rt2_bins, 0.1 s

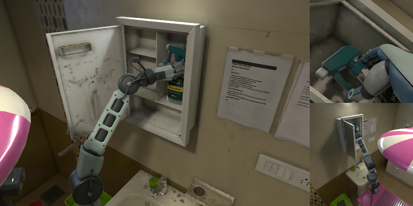R 743 -108 821, 98 5 19, 3 -99 10, 57, tips 13 1 104, 18 72 105, 4 70 105, -10 72 102, -22 71 91. Camera 29 -513 1084, 71 51 -49, 58 -82 0

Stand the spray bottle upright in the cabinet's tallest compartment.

0 128 128 128 128 128 128 63 128 127 128 128 129 128 128 129 128 128 129 128 128 129 128
